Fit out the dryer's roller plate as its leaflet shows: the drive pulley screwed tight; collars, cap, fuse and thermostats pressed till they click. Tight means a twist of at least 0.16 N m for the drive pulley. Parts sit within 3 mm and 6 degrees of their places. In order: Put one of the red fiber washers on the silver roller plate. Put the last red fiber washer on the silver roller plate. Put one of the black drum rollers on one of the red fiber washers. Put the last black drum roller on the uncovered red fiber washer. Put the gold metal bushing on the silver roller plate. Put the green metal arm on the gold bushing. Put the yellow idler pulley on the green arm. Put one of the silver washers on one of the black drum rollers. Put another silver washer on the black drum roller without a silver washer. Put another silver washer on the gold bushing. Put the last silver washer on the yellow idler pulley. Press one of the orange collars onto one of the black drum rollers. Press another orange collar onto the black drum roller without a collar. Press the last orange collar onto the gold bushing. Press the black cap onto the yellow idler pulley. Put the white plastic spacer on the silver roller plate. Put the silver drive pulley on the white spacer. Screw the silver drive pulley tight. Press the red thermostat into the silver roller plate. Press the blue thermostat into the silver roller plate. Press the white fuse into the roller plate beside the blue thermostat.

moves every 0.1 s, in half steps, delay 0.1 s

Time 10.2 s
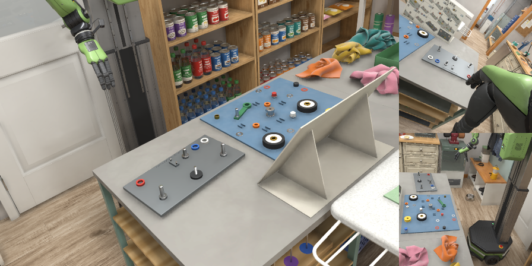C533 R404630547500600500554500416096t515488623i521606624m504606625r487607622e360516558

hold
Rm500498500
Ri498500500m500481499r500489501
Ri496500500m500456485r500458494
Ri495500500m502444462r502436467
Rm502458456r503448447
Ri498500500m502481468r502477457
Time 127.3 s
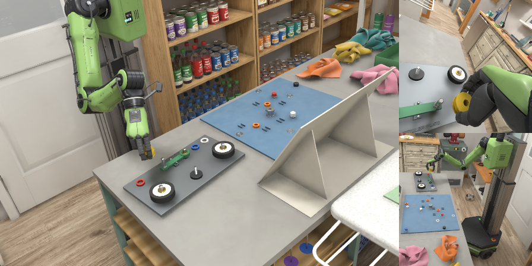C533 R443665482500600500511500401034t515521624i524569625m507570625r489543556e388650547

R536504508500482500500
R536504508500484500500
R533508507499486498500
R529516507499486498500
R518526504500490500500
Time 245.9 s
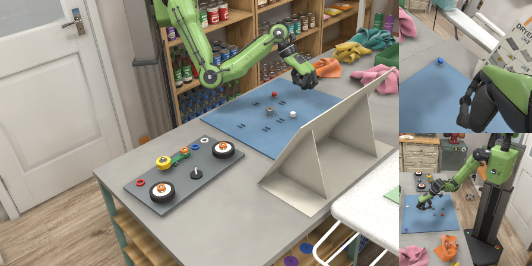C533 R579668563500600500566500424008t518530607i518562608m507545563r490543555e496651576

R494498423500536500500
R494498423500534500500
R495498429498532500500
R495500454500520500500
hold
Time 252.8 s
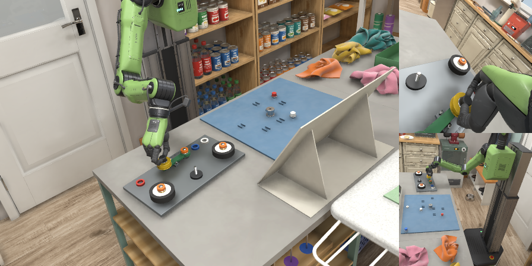C533 R452676484500600500466500406008t517530607i518562608m507545563r490543556e417646566

hold
R497498500
hold
R498500501
hold
hold
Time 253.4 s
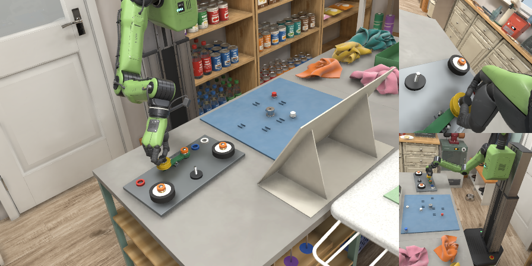C533 R452676484500600500466500406008t518530607i518562608m507545563r490543556e417646566

Rt501509496i502489495
Rt501503499i501496499
Rt500499500i500501500
Rt500498500i500502500
Rt499496501i499503499
Rt499495500i499504499
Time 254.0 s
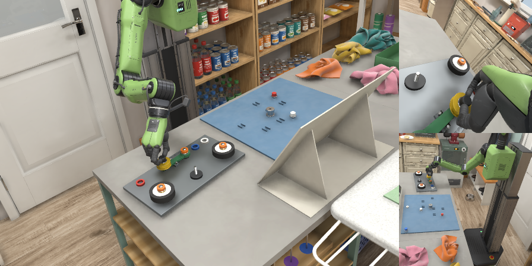C533 R452676484500600500466500406010t518529607i518563608m507545563r490543556e417646566

R501498502t499494500i499507499m500499505r500498504
Rt500497499i499505500m500500506r500497506
Rm500500506r500498507
Rt500501499m500500506r500499506
R500496500500502500500m499499505r500500504
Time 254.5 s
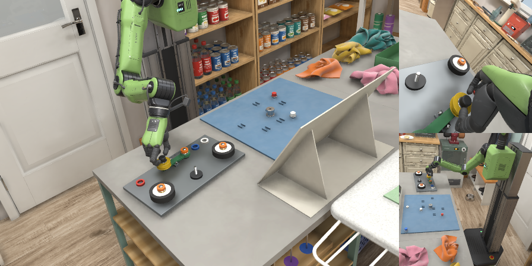C533 R452676484500600500466500406019t517523607i517570608m507544569r490540563e417646566

R500478500500504500500
R504456499m500500502
R527446499500494500500
R553452500500480500500
R570472502500470500500
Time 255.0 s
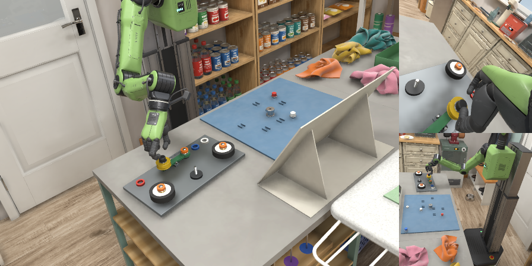C533 R454669484500600500465500406018t517524606i517570608m506543574r490540566e419645563

R577490502500464500500
R581498501500464500500
R584500502500464500500
R590500502499464498500
R598500504499462498500
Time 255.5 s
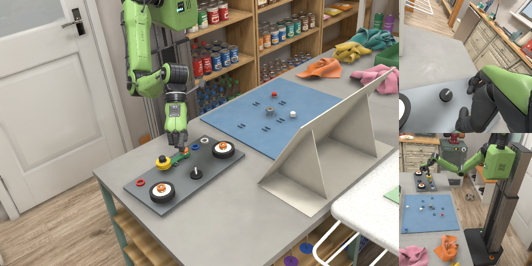C533 R473665484500600500495500400018t517524606i517570608m507544574r490540566e432645563

R602500503500462500500
R602500503500464500500
R601500504500466500500
R591500504499470498500
R560500503499482498500
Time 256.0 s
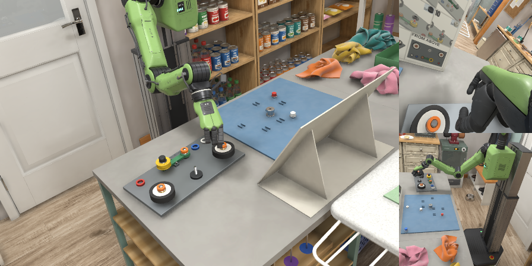C533 R501665485500600501530501405018t517524606i517570608m507544574r490540566e453642563

hold
hold
R498500501
R501500502
hold
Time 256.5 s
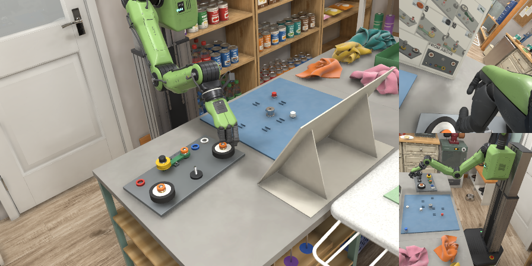C533 R505665485500600500535500406018t517524606i517570608m507544574r490540566e455642563

B500500503
B500500515
B500500533
R503500500 B500500550
R506500501 B500500562
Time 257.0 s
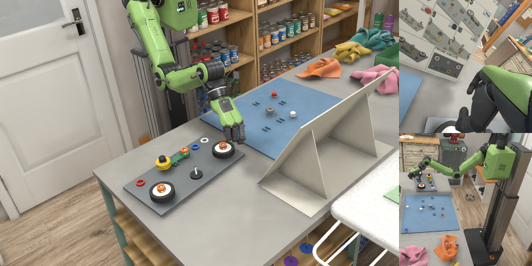C533 R516665489501600500540500408018t517524606i517570608m507544574r490540566e462642564

B500500569
R501498502500498500500 B500500572
B500500569
R500500500500500500500 B500500562
B500500551
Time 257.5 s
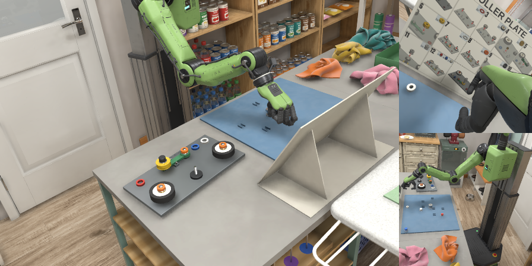C533 R552665507500600500560500420018t517524606i517570608m507544574r490540566e481642567

B500500536
R498498499 B500500519
hold
R496500499
R498502501500500500500
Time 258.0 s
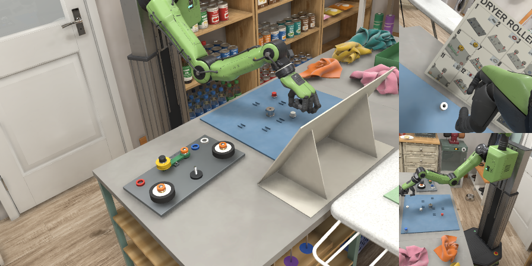C533 R568665518500600500568500427018t517524606i517570608m507544574r490540566e491642571

hold
hold
R514524505500496500500
R525552508500492500500
R530572511500490500500
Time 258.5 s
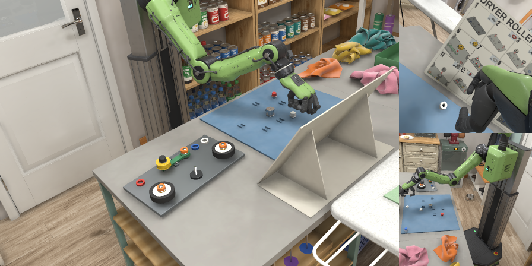C533 R569668519500600500570500428018t517524606i517570608m507544574r490540566e492642572

R525576510500490500500
R514572507
R505560503499496498500
R500542500
R500526500
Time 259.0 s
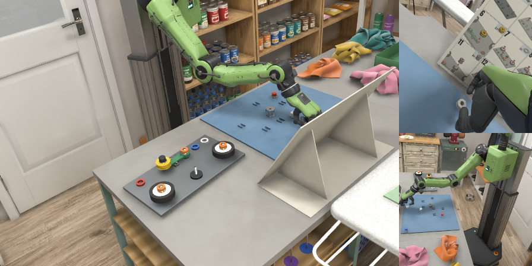C533 R573686520500600500574500432018t517524606i517570608m507544574r490540566e492643574

hold
hold
R500500500
hold
Rt501504500i501496500
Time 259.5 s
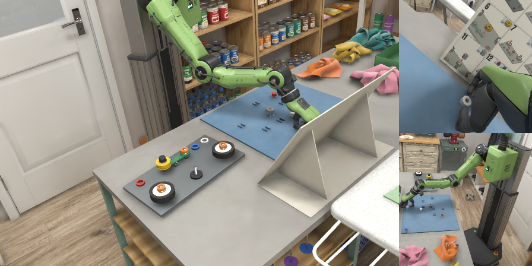C533 R574688520500600500574500432018t517524606i517570608m507544574r490540566e492643574

Rt501505500i501495500
hold
Ri500495500
Ri500495500
Rt500501500i500495500
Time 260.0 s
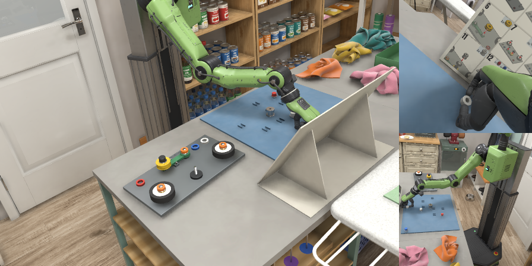C533 R574688520500600500574500432011t518529606i518565608m507544574r490540566e492643574

Rt500503500i501495500
Rt500504500i501495500
Rt500501499i500499499
Rt500503498i500497498m500500498r500500498
R500500500i500496497m500500497r500500497
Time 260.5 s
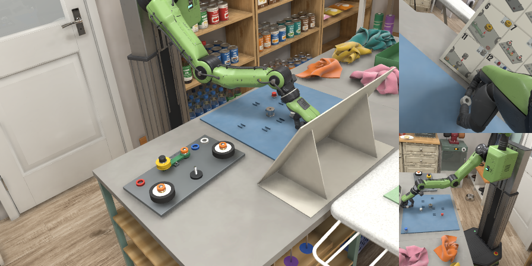C533 R574688520500600500574500432007t517530607i518560609m507544574r490540566e492643574

Rt501505499i501495498m500500497
Ri501494498m500500497r500500497
Rm500500497r500500497
Rt500504498m500500497
R500498500m500500497r500500497
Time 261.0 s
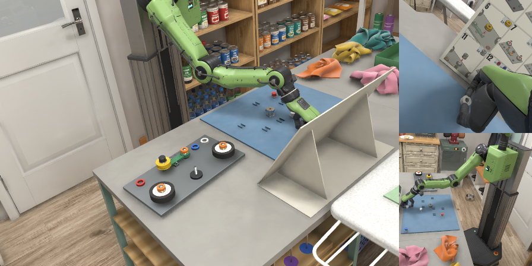C533 R574688520500600500574500432006t518531607i518560608m507544570r490540561e492643574

R500490500
R500476500m500500497r500501497
R500448500
R497426497500502500500m500500497
R482416486500510500500m500501498r500501499
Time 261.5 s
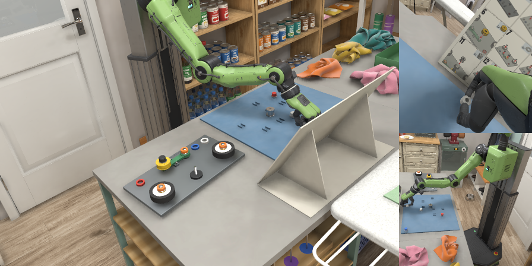C533 R574683520500600500574500432006t518531607i518560608m507544565r490541557e492643574

R462422473500516500500
R439450456501526502500
R421482444501532502500i501494497m500501499r500501499
R413498438501536502500
R413500436500538500500
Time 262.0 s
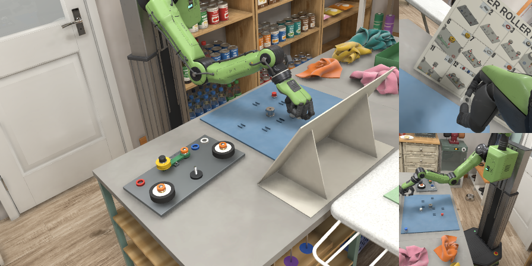C533 R560668510500600500558500419007t518531607i518560608m507545563r490542556e484643566

R415500437500538500500
R416500441500538500500
R419500443501536502500
R419500443501536502500
R421500444500536500500
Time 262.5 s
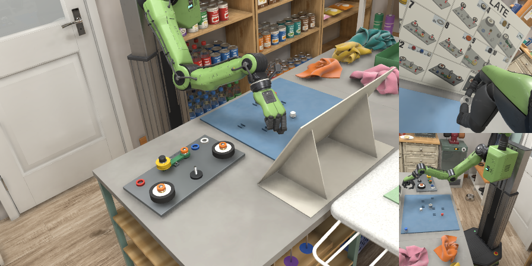C533 R541668496500600500531500405007t518531607i518560608m507546563r490543556e473642559

R424498446498536501500
R424498447500536500500
R424500447500538500500
R427500449500538500500
R427500449501536502500
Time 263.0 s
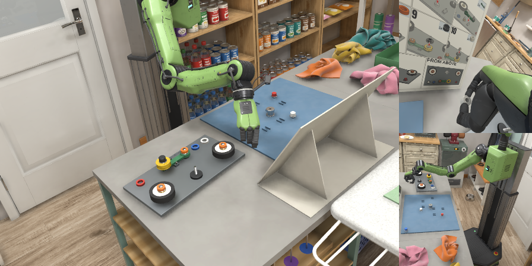C533 R521668482500600500499500400007t518531607i518560608m507546563r490543556e464638552

R426498447501536502500
R424498447498536501500
R425498449498536501500
R432498454500532500500
R457498470500520500500
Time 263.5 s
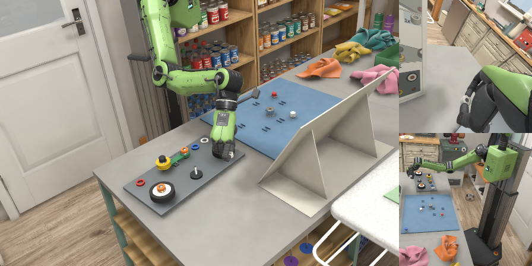C533 R503668469500600500467500406007t518531607i518560608m507546563r490543556e459632545

hold
R496498501
hold
hold
hold
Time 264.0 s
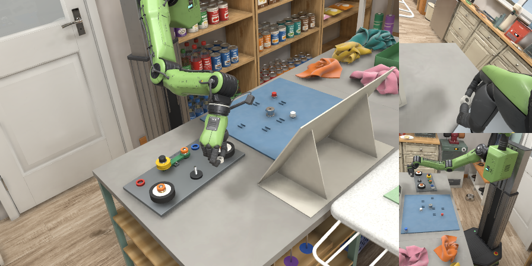C533 R497668465500600500458500409007t518531607i518560608m507546563r490543556e458630543

B496500500
B483500498
B467500496
B454500494
B451500493
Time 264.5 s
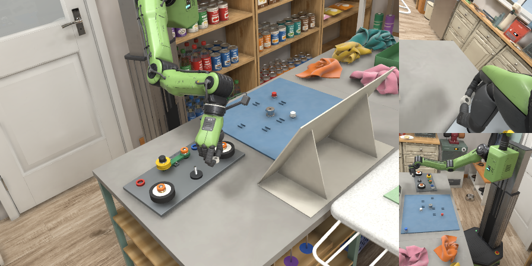C533 R489668469500600500458500409007t518531607i518560608m507546563r490543556e447630549

B457500494
B471500496
hold
hold
hold
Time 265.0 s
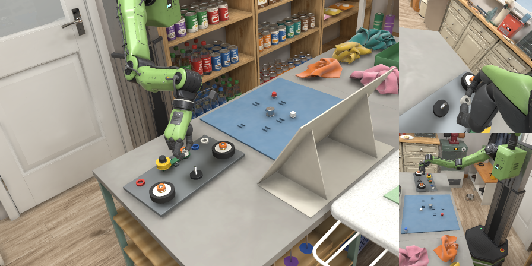C533 R471668476500600500457500410007t518531607i518560608m507546563r490543556e434630555

hold
hold
hold
hold
R517510493500490500500
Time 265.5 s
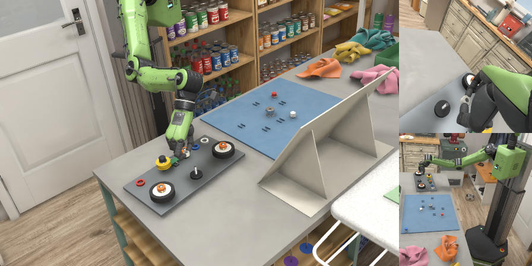C533 R472668476500600500457500410007t518531607i518560608m507546563r490543556e435630555

R528520490500480500500
R527532492500478500500
R517538495500484500500
R510536497500490500500t499503498
R504526499500494500500
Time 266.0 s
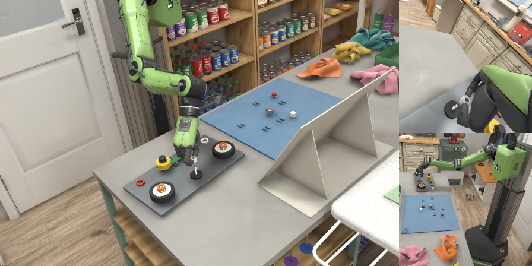C533 R477674474500600500469500405007t518531607i518560608m507546563r490543556e438631556

hold
R500504500
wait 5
R500498500
hold
hold
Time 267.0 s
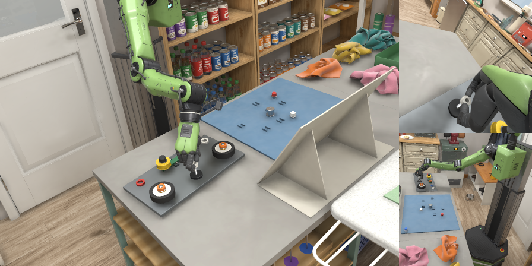C533 R477677474500600500471500404007t518531607i518560608m507546563r490543556e438631557

R498506501
R498514501
R499520502500498500500
R499520502
R500518500500498500500
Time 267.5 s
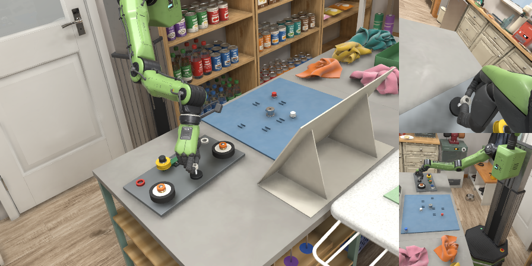C533 R477680474500600500472500404007t518531607i518560608m507546563r490543556e438632557

R500518500500496500500
R500518500
R500518500500496500500
hold
R500504500
